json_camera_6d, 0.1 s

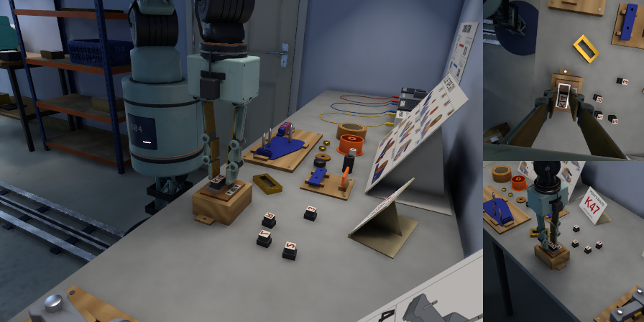R -41 20 691, -3 91 41, 89 21 -40, 31. Camera 1217, 4 -91 -41
{"arm": {"position": [-0.041, 0.020, 0.691], "rotation": [0.453, -0.356, 0.818, 0.891, 0.215, -0.400], "gripper": 0.031}}

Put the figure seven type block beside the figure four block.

{"arm": {"position": [-0.041, 0.014, 0.688], "rotation": [0.452, -0.356, 0.818, 0.891, 0.215, -0.399], "gripper": 0.036}}
